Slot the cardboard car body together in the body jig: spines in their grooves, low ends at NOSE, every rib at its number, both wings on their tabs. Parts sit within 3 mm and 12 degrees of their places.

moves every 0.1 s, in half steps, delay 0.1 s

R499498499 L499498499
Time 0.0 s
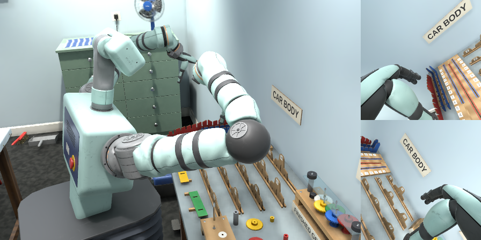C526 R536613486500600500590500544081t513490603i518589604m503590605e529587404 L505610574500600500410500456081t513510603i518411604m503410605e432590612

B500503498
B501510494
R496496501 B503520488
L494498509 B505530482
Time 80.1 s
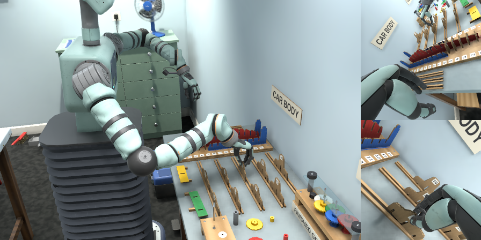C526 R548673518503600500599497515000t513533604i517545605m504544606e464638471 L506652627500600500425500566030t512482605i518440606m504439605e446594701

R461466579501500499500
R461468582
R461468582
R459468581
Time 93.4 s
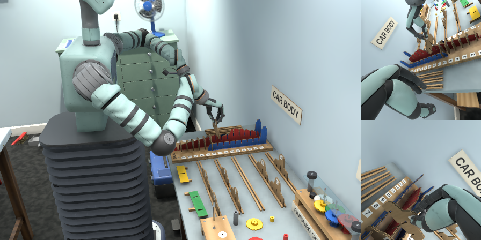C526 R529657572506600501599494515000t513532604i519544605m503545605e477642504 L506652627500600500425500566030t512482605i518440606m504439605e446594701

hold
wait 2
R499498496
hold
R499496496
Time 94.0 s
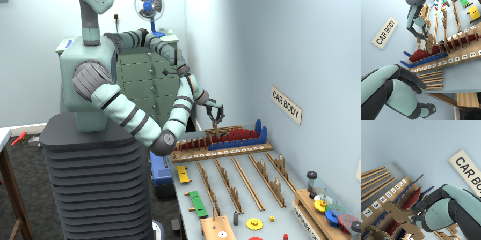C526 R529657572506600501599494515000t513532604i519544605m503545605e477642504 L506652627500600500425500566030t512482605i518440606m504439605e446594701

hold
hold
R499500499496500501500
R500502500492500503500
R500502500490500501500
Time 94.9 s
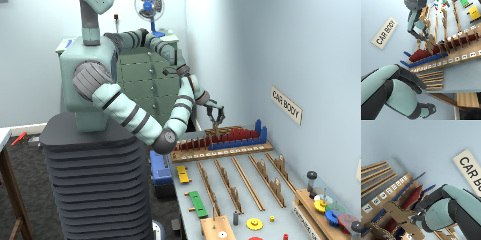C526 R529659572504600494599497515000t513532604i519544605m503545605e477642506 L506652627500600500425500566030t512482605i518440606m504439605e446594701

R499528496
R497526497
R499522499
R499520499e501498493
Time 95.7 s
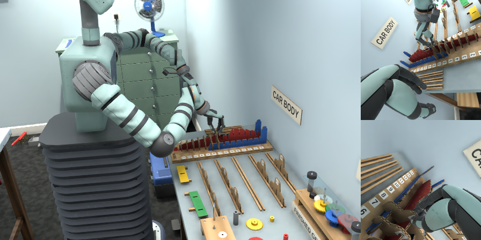C526 R530670572504600494599497515000t513532604i519544605m503544605e476643504 L506652627500600500425500566030t512482605i518440606m504439605e446594701

hold
Rt502508497i499494498
Rt501503499i500498499m500499499
Rt500499500i500501500m500501500
Rm500502500
Rt500498500i500502500m500502500
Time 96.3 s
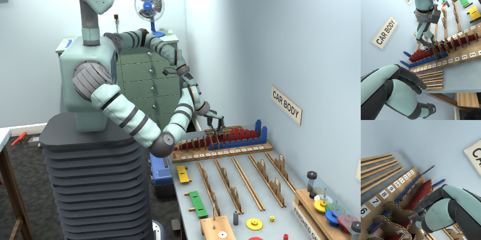C526 R529670572504600494599497515002t513531604i519545605m503545605e476643504 L506652627500600500425500566030t512482605i518440606m504439605e446594701

Rt500498500i500503500m500503500
Rt500496500i500504500m500504500
R499496499t500497500i500504500m500505500
R499486499t500499500i500503500
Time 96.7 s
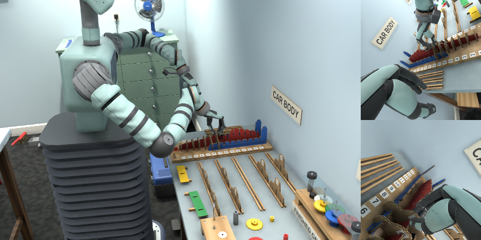C526 R529671572504600494599497515009t513528604i519549605m503549605e476643503 L506652627500600500425500566030t512482605i518440606m504439605e446594701

R497476497i499502500
R492478497503500503500i499502500
R487482496507500504500
R484490496507500504500t500499500
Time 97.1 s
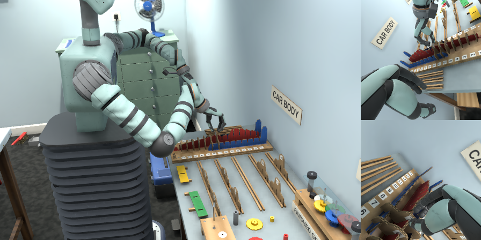C526 R529667572503600495599497515012t513527604i518551605m503552605e476643504 L506652627500600500425500566030t512482605i518440606m504439605e446594701

R484498496507500504500
R490506496
R496510496
R499510499501500501500
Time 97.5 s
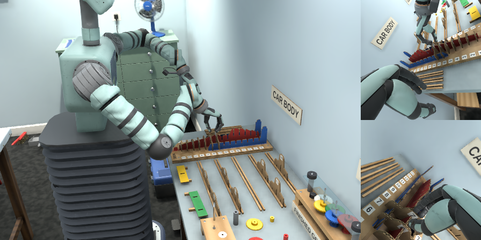C526 R526667572501600500599499515013t513526604i518552605m503552605e474645502 L506652627500600500425500566030t512482605i518440606m504439605e446594701

R499512499
R499508499
R499506499i500500501
hold
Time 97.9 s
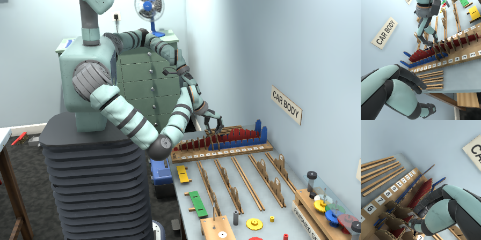C526 R526669572500600500599500515013t513526604i518551605m503552605e474645502 L506652627500600500425500566030t512482605i518440606m504439605e446594701

Rm500501501
hold
R496506499
R496504496i500502500
R494492483i500503500
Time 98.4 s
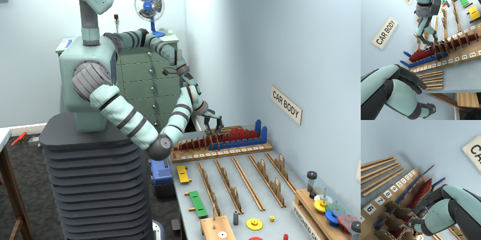C526 R526669572500600501599499515012t513526604i518551605m503552605e474645502 L506652627500600500425500566030t512482605i518440606m504439605e446595701

R494480463
R493482434i500501500e488494443
R491494410499500499500i500499500e477490418
R490502400
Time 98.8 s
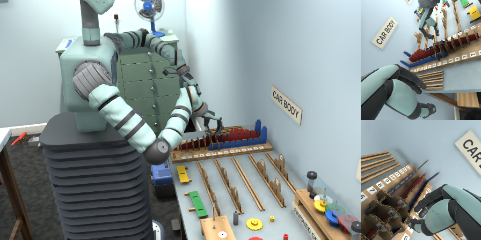C526 R525667561500600500599500515014t513526604i518553605m503552606e472645495 L506652627500600500425500566030t512482605i518440606m504439605e446594701

R490504397
R490504397501500499500
R490504400
R490506400
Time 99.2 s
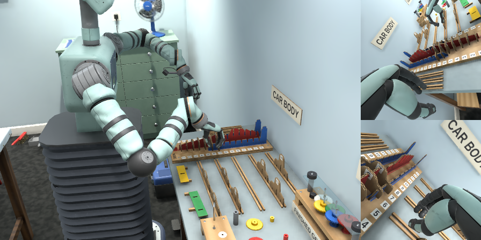C526 R524668538502600501599498515013t513526604i518552605m503552606e463642474 L506652627500600500425500566030t512482605i518440606m504439605e446594701

R490506400499500499500
R490504400
R490504400
R490504400
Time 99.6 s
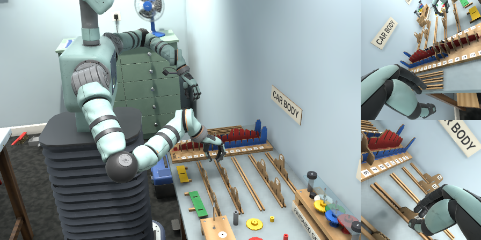C526 R522669516502600500599498516013t513526604i518552605m503552606e450634457 L506652627500600500425500566030t512482605i518440606m504439605e446594701

R490504400
R491506401499500499500
R491504401500500497500
R491504412
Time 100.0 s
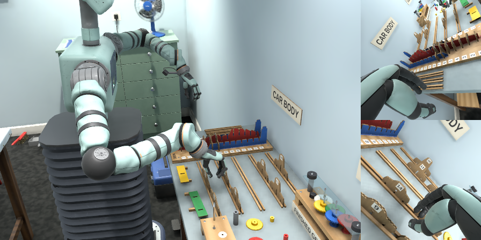C526 R520671493503600500599497516013t513526604i518552605m503552606e438622446 L506652626500600500425500566030t512482605i518440606m504439605e446594701

R491504426
R494506449
R496506470
R497504486
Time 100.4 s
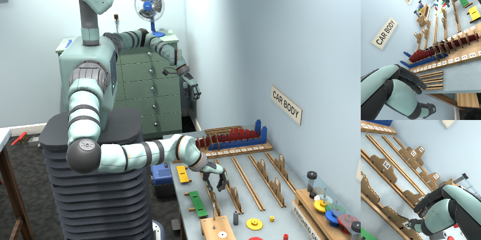C526 R519673479503600501599497516013t513526604i518552605m503552606e431613441 L506652626500600500425500566030t512482605i518440606m504439605e446594701

hold
hold
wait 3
R497498503
R499498504
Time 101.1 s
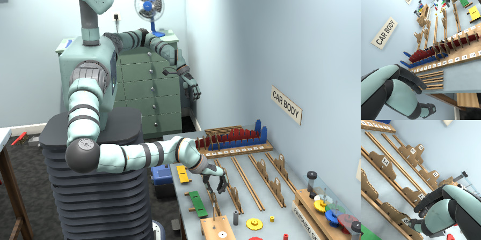C526 R519673478503600501599497516013t513526604i518552605m503552606e431613440 L506652626500600500425500566030t512482605i518440606m504439605e446594701

hold
hold
R497496500
R497498500
R497508500
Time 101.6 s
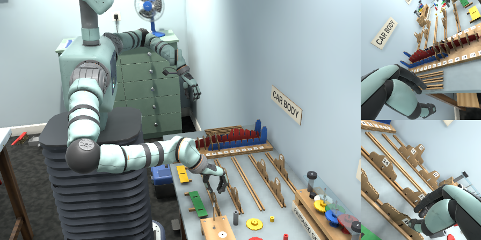C526 R519673478503600501599497516013t513526604i518552605m503552606e431613441 L506652626500600500425500566030t512482605i518440606m504439605e446594701

R496518501
R496518501499502499500
R497512500t500502500i500497500m500496500
R497506500t500504500i500495500m500494500
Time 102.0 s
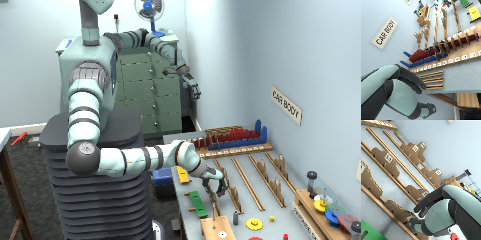C526 R519677478503600500599497515013t513526604i518552605m503552606e430616441 L506652626500600500425500566030t512482605i518440606m504439605e446594701

Rt500504500i500495500m500494499
Rt500504500i500495500m500494499
Rt500504500i500495500m500494500
Rt500504500i500495500
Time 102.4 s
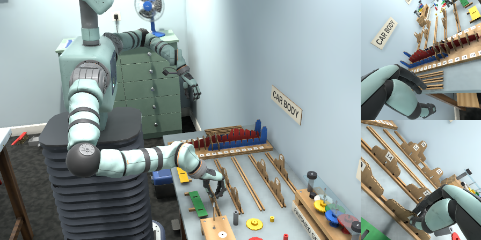C526 R519678478504600500599496515003t513530605i518546606m503545605e430617442 L506652626500600500425500566030t512482605i518440606m504439605e446594701

Rt500503499i500498499m500500499
Rt500508497i500496498m501499498
R497494500t501511495i499494496m501498497
R497472500i500496497
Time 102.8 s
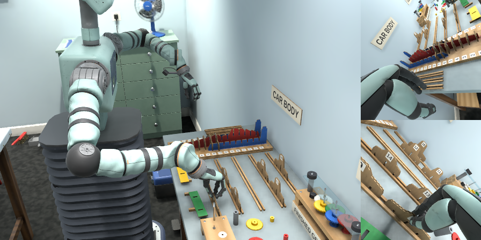C526 R519678478504600500599496515000t513531605i518543606m504544605e430617442 L506652626500600500425500566030t512482605i518440606m504439605e446594701

R499448504t501513496i499493497m500495499
R504438527t501511497
R507440552i499491497m500494498
R513456578
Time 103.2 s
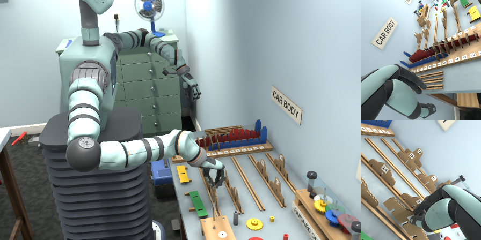C526 R519667482504600500599496515000t513532604i517545606m503544606e432612440 L506652626500600500425500566030t512482605i518440606m504439605e446594701

R516476595
R517482602501498499500
R517484602
R517482602501500499500
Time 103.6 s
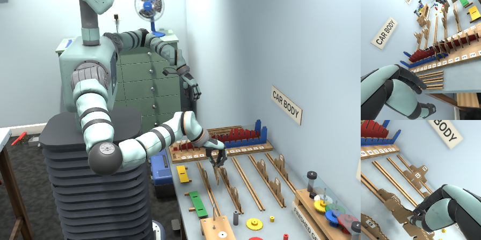C526 R523662503504600500599496515000t513532604i517544606m503543605e443619446 L506652626500600500425500566030t512482605i518440606m504439605e446594701

R516482600
R515482602
R516482603
R517484602
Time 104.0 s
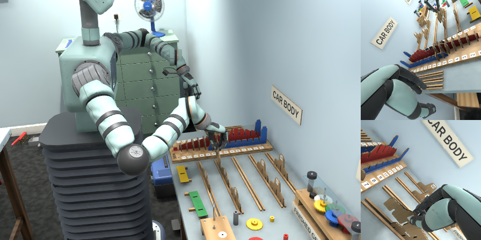C526 R527659526504600500599496515000t513532604i517544606m503543605e459629459 L506652627500600500425500566030t512482605i518440606m504439605e446594701

R516484600501500499500
R516484600
R516484600
R516490600
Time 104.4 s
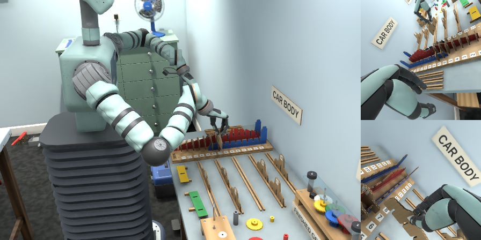C526 R531656549505600500599495515000t513532604i517544606m503543605e473634477 L506652627500600500425500566030t512482605i518440606m504439605e446594701

R516498598
R514508585501498496500
R512518568
R506526540501500499500
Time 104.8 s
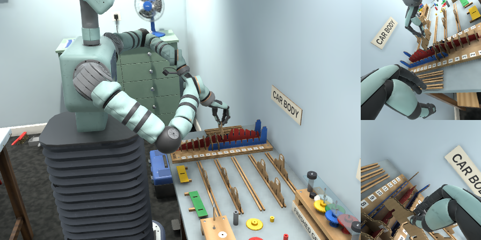C526 R535657569506600500599494516000t513532604i517544606m503543605e482635497 L506652627500600500425500566030t512482605i518440606m504439605e446594701

R500526514
R499514501
hold
hold
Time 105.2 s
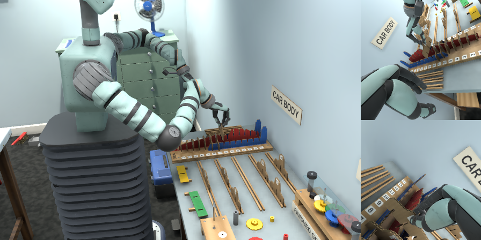C526 R535662574506600501599494515000t513532604i517544606m503543605e482637502 L506652627500600500425500566030t512482605i518440606m504439605e446594701

hold
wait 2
R499498496
R499498493
hold
